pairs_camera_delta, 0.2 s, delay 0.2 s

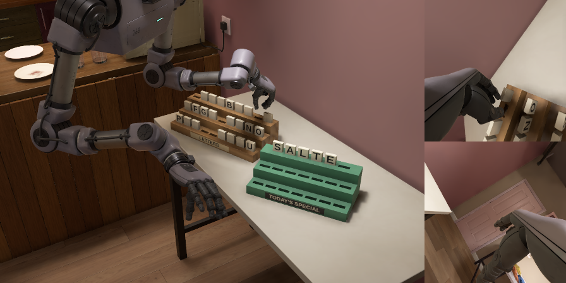R -20 181 1154, 15 98 -11, 69 -18 -71, 96, tips 15 -12 123, 26 105 124, 5 106 125, -16 106 122, -40 102 103. L 181 -133 1732, -12 72 68, -93 15 -33, 17, tips 15 -31 125, 22 -63 126, 5 -62 125, -11 -40 66, -27 -38 59. Base. Camera 965, -4 -85 -52

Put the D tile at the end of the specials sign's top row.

R: position x=+0 y=+0 z=+0 thumb thumb_x=+0 thumb_y=+0 thumb_z=+0 | L: position x=-35 y=-16 z=+55 rotation rx=+6.7 ry=-21.4 rz=-16.2 grip=-1 thumb thumb_x=+0 thumb_y=+0 thumb_z=+0 index index_x=+0 index_y=-1 index_z=+0 middle middle_x=+0 middle_y=-1 middle_z=+0 ring ring_x=+0 ring_y=+0 ring_z=+0 little little_x=+0 little_y=+0 little_z=+0
